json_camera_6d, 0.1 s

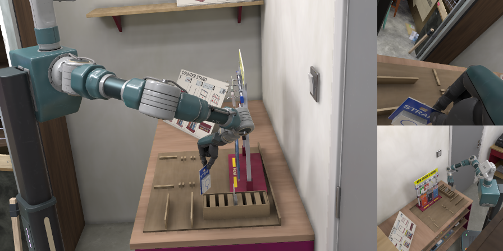R 62 134 1589, -5 89 45, -77 -32 55, 0, tips 15 40 124, 17 51 126, 7 45 63, -10 42 56, -22 42 51. Base. Camera 903, -8 -93 -36
{"arm": {"position": [0.062, 0.134, 1.589], "rotation": [-0.631, 0.319, -0.707, -0.774, -0.318, 0.548], "gripper": 0.000, "thumb": [0.015, 0.040, 0.124], "index": [0.017, 0.051, 0.126], "middle": [0.007, 0.045, 0.063], "ring": [-0.010, 0.042, 0.056], "little": [-0.022, 0.042, 0.051]}, "base": [0.000, 0.000, 0.000]}

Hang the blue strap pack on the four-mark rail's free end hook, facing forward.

{"arm": {"position": [0.063, 0.124, 1.579], "rotation": [-0.750, 0.292, -0.594, -0.661, -0.375, 0.650], "gripper": 0.000, "thumb": [0.016, 0.051, 0.120], "index": [0.018, 0.039, 0.121], "middle": [0.007, 0.045, 0.063], "ring": [-0.011, 0.042, 0.056], "little": [-0.021, 0.042, 0.051]}, "base": [0.000, 0.000, 0.000]}
